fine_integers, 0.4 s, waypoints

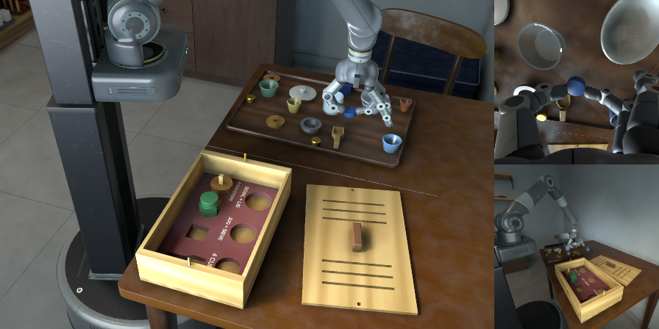R 625 69 50, 0 0 -100, 99 -15 0, 27, tips 0 -27 158, 30 106 170, 0 22 160, -30 106 171. Base. Camera 357 -1231 936, -1 77 -64, 100 2 1
62510,6897,4996,-23798,-20508,-85,2662,0,-2743,15804,3034,10592,17039,0,2249,15960,-3034,10619,17072,0,0,0

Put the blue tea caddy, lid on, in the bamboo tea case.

62472,15256,10708,-19031,-24970,38,1254,0,-1392,15105,3034,9538,17549,0,200,14860,-3034,10099,17355,23,0,-1
